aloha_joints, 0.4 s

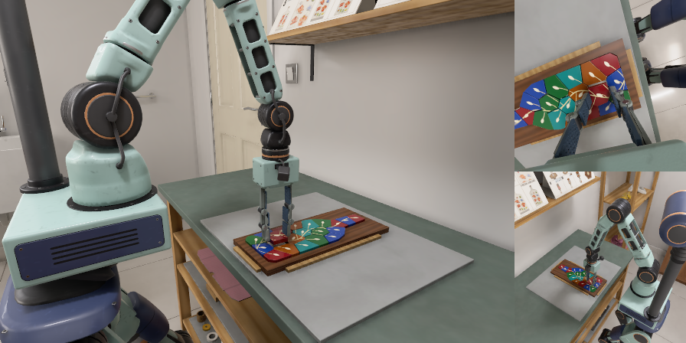R joints -10 30 -9 132 15 19 83, 381 9 63, 0 0 -100, -100 9 0, 43. Torso joints 346. Base. Camera -7 -606 419, 46 84 -27, 87 -49 -3
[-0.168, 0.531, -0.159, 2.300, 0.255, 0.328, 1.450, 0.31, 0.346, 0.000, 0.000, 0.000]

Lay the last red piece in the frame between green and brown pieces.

[-0.156, 0.559, -0.148, 2.294, 0.268, 0.305, 1.445, 0.27, 0.346, 0.000, 0.000, 0.000]
